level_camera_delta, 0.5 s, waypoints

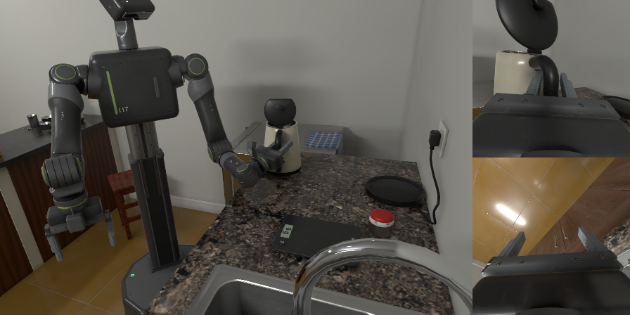R -398 491 623, 0 100 0, 92 0 39, 110. L 153 430 1092, 71 -30 64, 67 0 -75, 36. Camera 580, -3 40 92, 100 6 0

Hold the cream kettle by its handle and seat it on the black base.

R500500500500500500500 L501500500500500500464
